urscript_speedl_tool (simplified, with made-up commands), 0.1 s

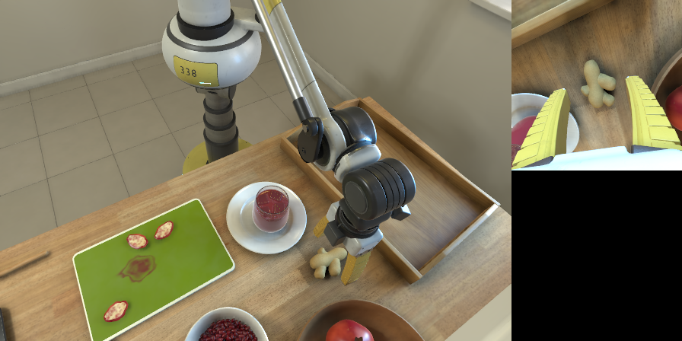R 180 604 221, 1 100 0, 40 0 -92, 86. Camera 648, 2 81 59, 100 -3 0

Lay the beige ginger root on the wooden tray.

speedl(in_tool([-0.019, 0.003, 0.095, 0.00, 0.01, -0.18]), a=5)
rq_move(57)
